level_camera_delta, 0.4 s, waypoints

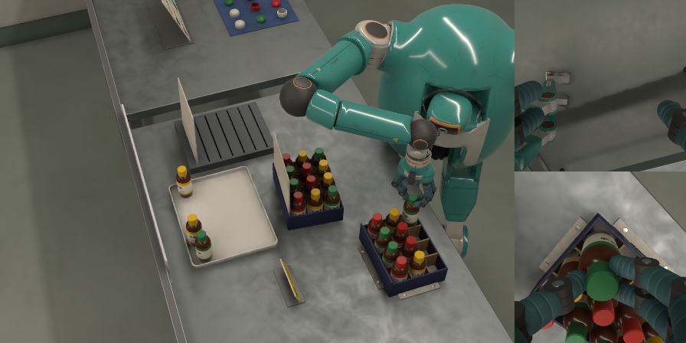R 341 1466 1183, 3 100 0, 89 -3 -46, 15, tips 0 -17 145, 12 15 146, -12 15 146. L 907 1332 1134, 0 100 1, -9 1 -100, 90, tips 0 54 146, 12 -53 147, -12 -53 147. Base. Camera 1619, -3 75 66, 100 4 0

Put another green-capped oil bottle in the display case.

R501535500500500500485t500515493i500488496m500488495 L500500500
